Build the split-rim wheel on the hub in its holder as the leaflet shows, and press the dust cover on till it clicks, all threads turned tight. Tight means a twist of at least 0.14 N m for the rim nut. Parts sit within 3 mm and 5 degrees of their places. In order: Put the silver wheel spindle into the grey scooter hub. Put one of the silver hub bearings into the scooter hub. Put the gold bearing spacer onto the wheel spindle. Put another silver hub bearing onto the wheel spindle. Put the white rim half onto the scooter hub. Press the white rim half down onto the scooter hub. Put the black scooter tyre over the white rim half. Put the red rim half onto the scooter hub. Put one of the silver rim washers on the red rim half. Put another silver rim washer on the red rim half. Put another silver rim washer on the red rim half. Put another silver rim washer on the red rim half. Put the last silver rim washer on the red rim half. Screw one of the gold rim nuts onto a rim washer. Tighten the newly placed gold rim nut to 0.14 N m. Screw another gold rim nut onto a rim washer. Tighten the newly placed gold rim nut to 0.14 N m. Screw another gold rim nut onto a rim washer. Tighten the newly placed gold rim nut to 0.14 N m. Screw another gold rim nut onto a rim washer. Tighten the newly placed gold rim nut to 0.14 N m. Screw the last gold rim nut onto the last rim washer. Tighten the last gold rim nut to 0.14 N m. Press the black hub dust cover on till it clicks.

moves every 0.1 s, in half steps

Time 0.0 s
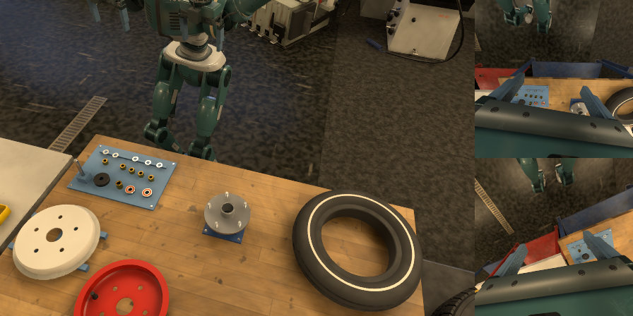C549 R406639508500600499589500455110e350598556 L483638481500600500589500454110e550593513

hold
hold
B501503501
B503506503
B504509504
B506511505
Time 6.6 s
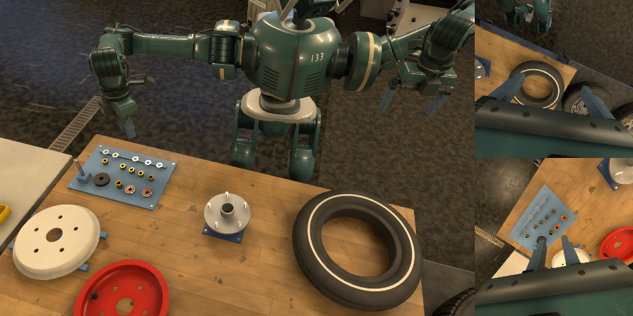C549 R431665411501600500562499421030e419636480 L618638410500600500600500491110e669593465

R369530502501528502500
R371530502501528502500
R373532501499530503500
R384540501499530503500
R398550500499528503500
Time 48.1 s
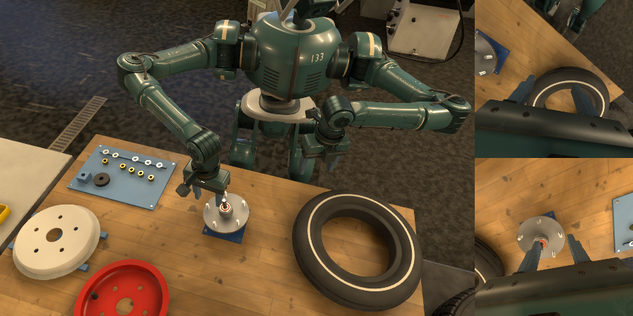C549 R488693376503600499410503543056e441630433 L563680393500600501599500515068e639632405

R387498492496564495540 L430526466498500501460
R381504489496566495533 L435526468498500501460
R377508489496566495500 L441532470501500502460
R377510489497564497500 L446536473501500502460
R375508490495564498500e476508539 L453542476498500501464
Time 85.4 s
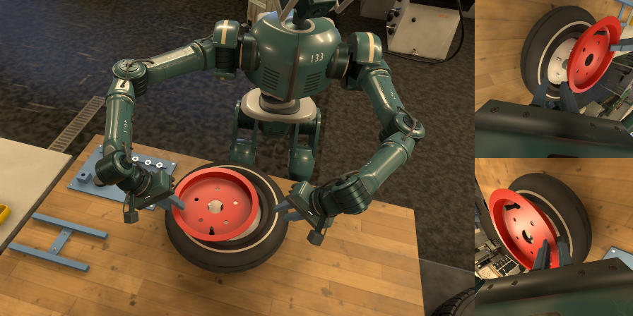C549 R473688366555583506417555489015e437638436 L538680358452583528428444542024e614645399

R551502512501462496500
R534514507502474495500
R518528504502488495500
R508540504
R501540504501500496500
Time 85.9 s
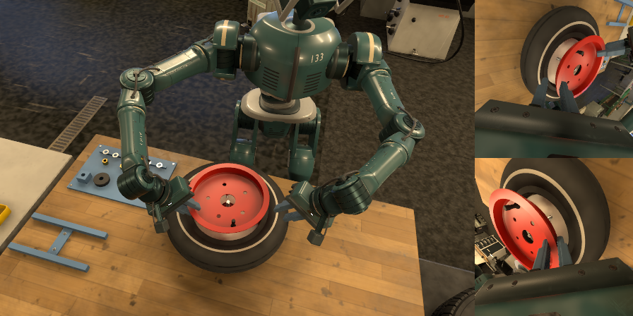C549 R483694368552583520423556469015e442641431 L538680358452583528428444542024e614645399

R501532502
R500516500
hold
hold
hold
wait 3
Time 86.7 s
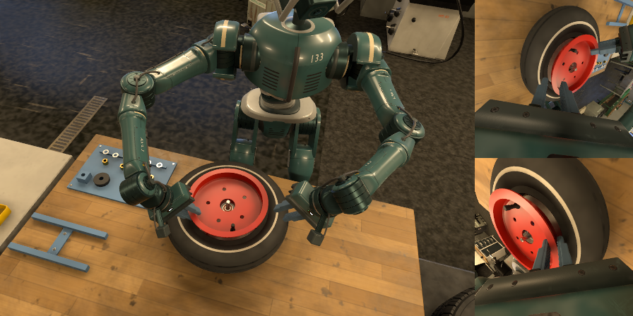C549 R483699368552583520424556468015e442643431 L538680358452583528428444542024e614645399

hold
R503494501
hold
R501496502
hold
L499502503
L488516508
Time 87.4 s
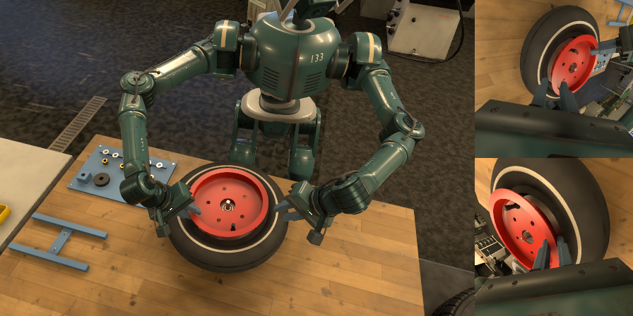C549 R483699368552583520424556468015e442643431 L537680359452583528428444542024e614645399

L477532513497500499500
L470540517497500497500
L468540518499500496500
L476532515499500496500
L484522510
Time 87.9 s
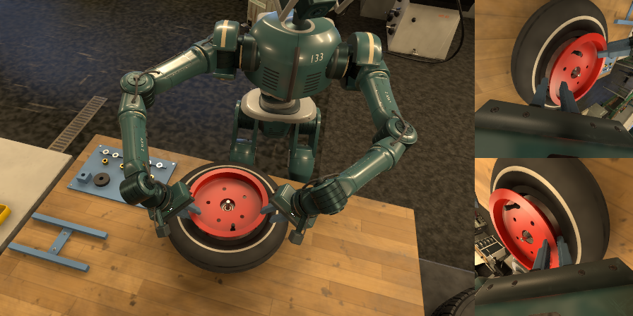C549 R483699368552583520424556468015e442643431 L530689363454585527427447543024e611649399

L493510505
L499504503
hold
L500500500
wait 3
L493510505
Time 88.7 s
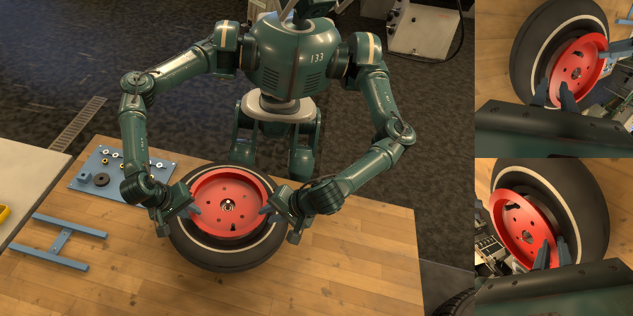C549 R483699368552583520424556468015e442643431 L530691363454585527427447543024e611650399

L486522509
L483530511
L484528510
L488524508
L489518506
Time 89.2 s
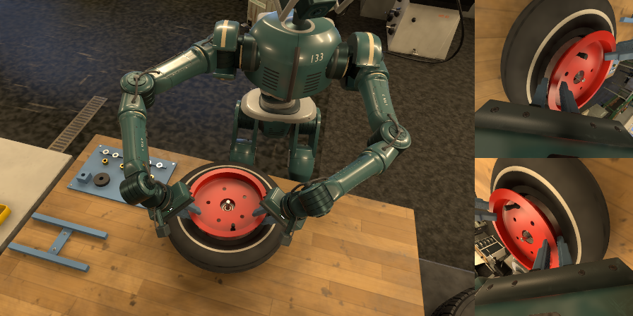C549 R483699368552583520424556468015e442643431 L526697365454585527427447543024e609653399

L492510503
hold
hold
L501500502500500500476
hold
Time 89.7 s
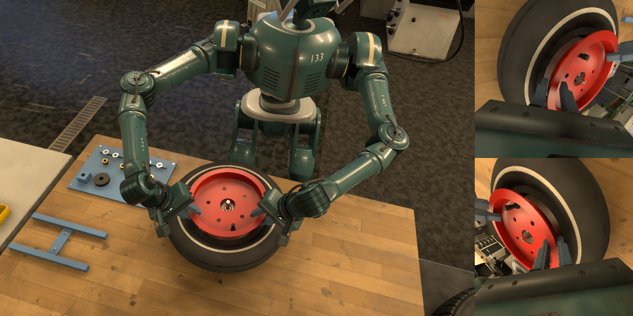C549 R483699368552583520424556468015e442643431 L525699366454585527427447543020e609654399

hold
hold
hold
hold
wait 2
L499496503
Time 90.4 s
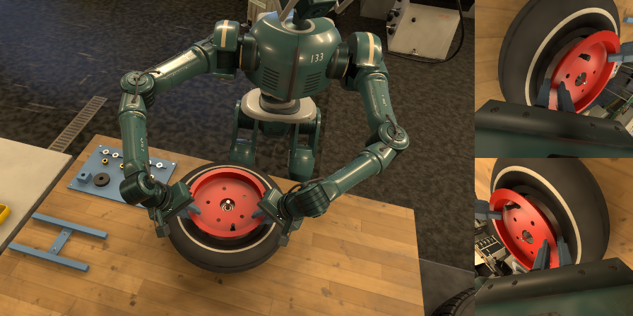C549 R482698368552583520423556469015e442643431 L525699366455585526426448543015e608654399

hold
hold
hold
R503500501500500500514
hold
hold
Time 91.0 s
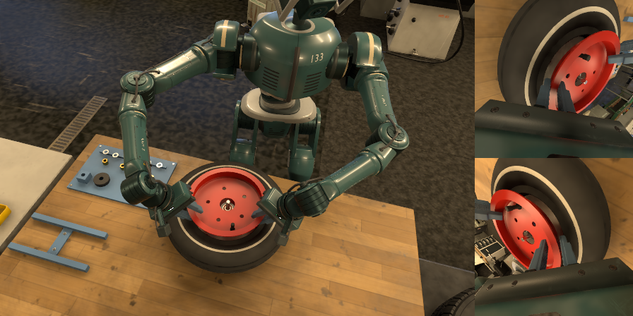C549 R483698368552583520423556468029e442643431 L525699366455586526426448543015e608654399

hold
R493492498
R485476495
R478462491
R473458490
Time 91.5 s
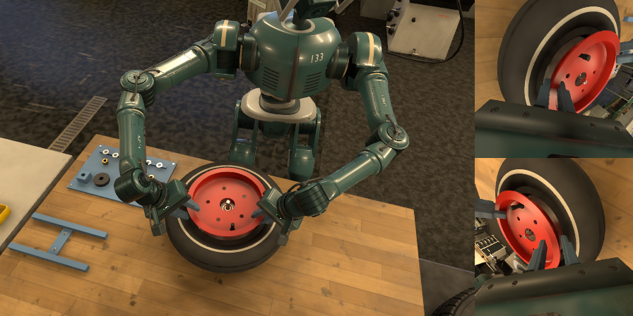C549 R481695367553583520424556468029e442642430 L525699366455586526426448543015e608654399

R476462492 L503496508501490504500
R480470492 L511496517501472502500
R490480495 L515496529501460502500
L515496535503458503500
L511496536504460505500
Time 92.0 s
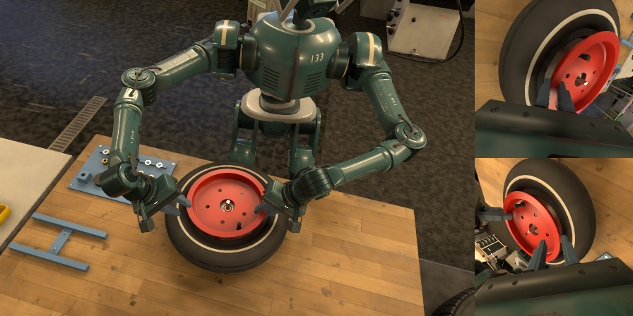C549 R476687365553583520424556468029e444639429 L527699371450586512417449523015e622653400

L508496535503458503500
R498500501 L505496537503458503500
L501496538501458504500
L498496537501458504500
L495496534501458504500
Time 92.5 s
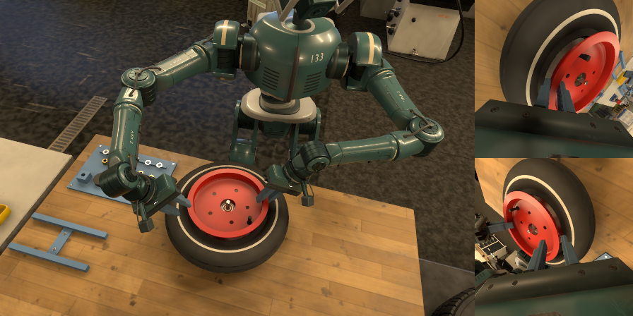C549 R476687365553583520424556468029e444639429 L528699381449585491415448488015e631650401

L493498534501458504500
L489498534501458504500
L488498532501460502500
L488498526501464502500e476492494
L490496519499476504500
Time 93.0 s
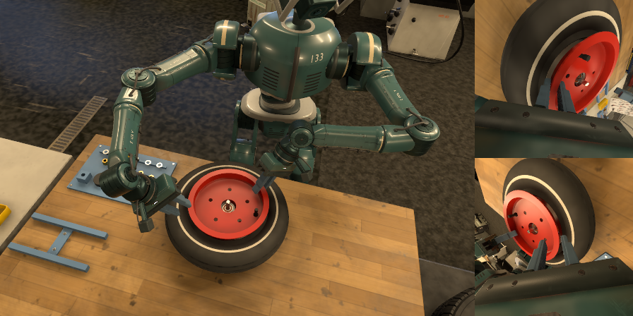C549 R476687365552583520424556469029e444639429 L526699389456586472426448456015e625647400

L494496508499490503500
hold
hold
L500496500
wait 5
R500502500
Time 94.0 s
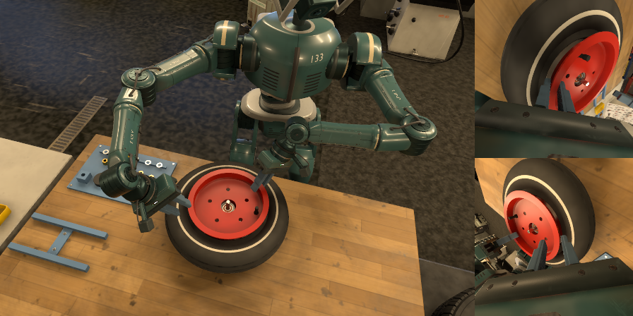C549 R476687365553583520424556468029e444639429 L525699390458586471428449453015e624647400

hold
R500500500
hold
hold
L498504501496496506500
L496510501493494509500
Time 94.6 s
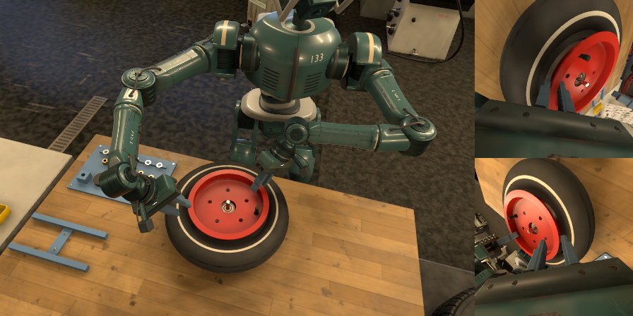C549 R475687365553583520424556469029e444640429 L525700390457585469430447452015e624648400

L495512504496496506500
L496506501498498501500
L498502501500500500500
L501498497500502500500
L501498497501504502500
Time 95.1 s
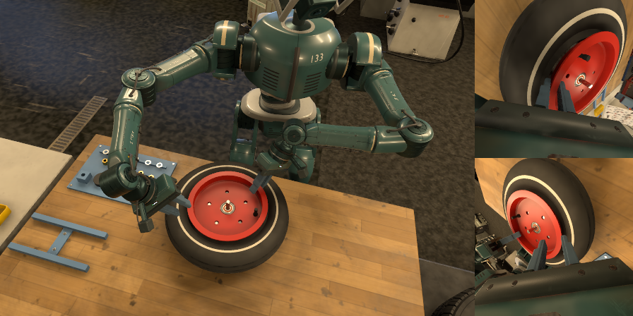C549 R475687365552583520424556468029e444640429 L524702390458586469429448452015e622649400

L501498497500504500500
L501498497500502500500
L499498498499500498500
L499498498501498497500
L498498501503498497500
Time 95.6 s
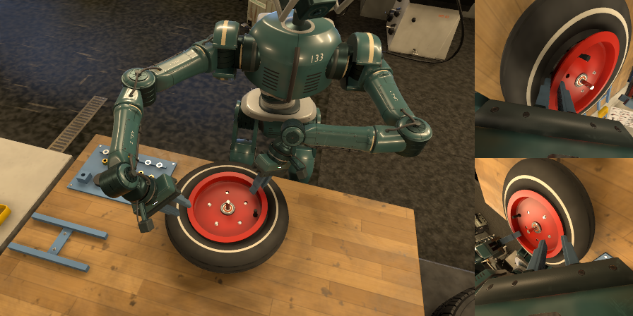C549 R475687365553583520424556468029e444640429 L524702390461588472427452451015e621648399

hold
L498498501498498501500
hold
hold
L499498498
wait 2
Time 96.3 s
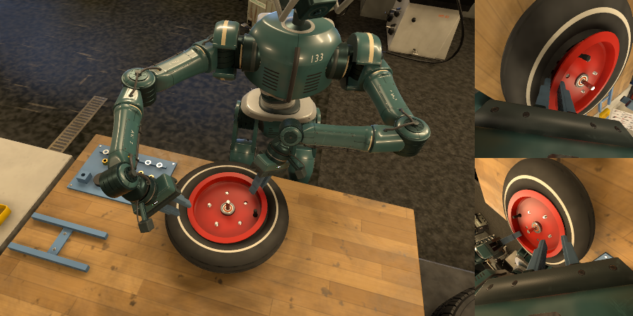C549 R476687365552583520424556468029e444640429 L524702390463589473426454450015e620648399

L499496498497500503510
L499494498497500503517
L500492500499500503500
L503492501501500502507
L503488501
